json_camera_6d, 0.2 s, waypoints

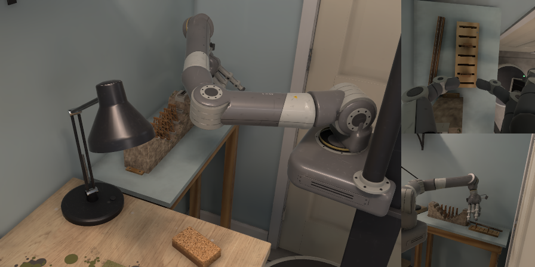R 29 -165 1648, 13 67 73, 91 21 -36, 32, tips 0 -29 158, 30 125 157, 0 26 160, -30 115 165. Base. Camera 1686, 3 -85 -52
{"arm": {"position": [0.029, -0.165, 1.648], "rotation": [0.396, -0.710, 0.583, 0.909, 0.209, -0.362], "gripper": 0.032, "thumb": [0.000, -0.029, 0.158], "index": [0.030, 0.125, 0.157], "middle": [0.000, 0.026, 0.160], "ring": [-0.030, 0.115, 0.165]}, "base": [0.000, 0.000, 0.000]}

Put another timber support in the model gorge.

{"arm": {"position": [0.028, -0.161, 1.651], "rotation": [0.387, -0.712, 0.586, 0.912, 0.204, -0.355], "gripper": 0.032, "thumb": [0.000, -0.029, 0.158], "index": [0.030, 0.126, 0.156], "middle": [0.000, 0.026, 0.159], "ring": [-0.030, 0.122, 0.159]}, "base": [0.000, 0.000, 0.000]}
